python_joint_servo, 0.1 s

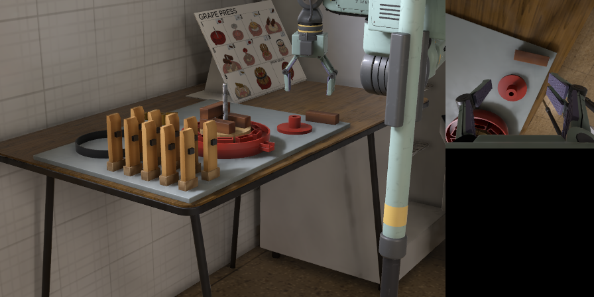R joints 84 100 -77 120 -76 96 99, 605 -158 110, 2 -3 -100, -87 -49 0, 101. Torso joints 570. Camera -679 1269 554, 72 -63 -30, -66 -75 -1
arm.servo_j([1.458, 1.752, -1.346, 2.094, -1.332, 1.674, 1.723])
arm.gripper.move(0.101)
torso.move(0.570)

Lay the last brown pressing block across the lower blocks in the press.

arm.servo_j([1.527, 1.720, -1.403, 2.055, -1.367, 1.647, 1.776])
